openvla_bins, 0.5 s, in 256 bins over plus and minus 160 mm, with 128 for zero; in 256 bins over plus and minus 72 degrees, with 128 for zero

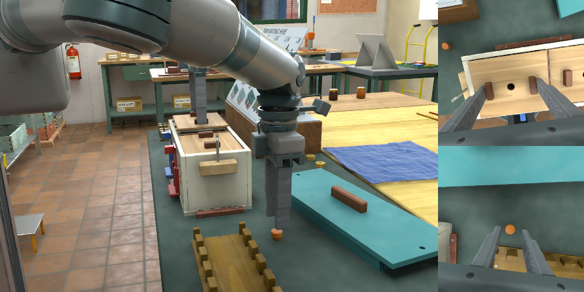R 107 128 753, 3 96 29, 19 28 -94, 41. L -53 -81 1075, 3 96 29, 19 28 -94, 99. Base. Camera 393, -3 -96 -29

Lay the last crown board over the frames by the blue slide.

128 128 128 128 128 128 82 128 138 131 128 128 128 185 128 128 128
